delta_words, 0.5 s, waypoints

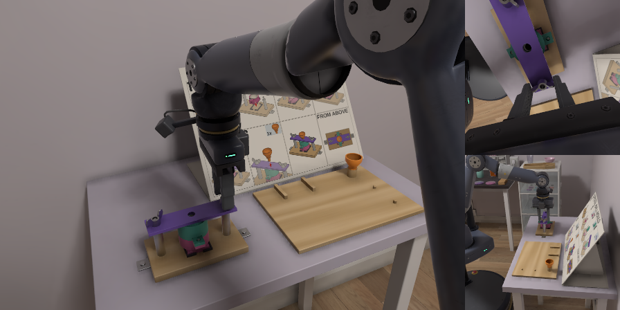R -32 348 509, 0 100 1, -31 -1 95, 38. Camera 450, -2 47 88, 100 5 0

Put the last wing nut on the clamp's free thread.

R right 1 cw 54 open 15
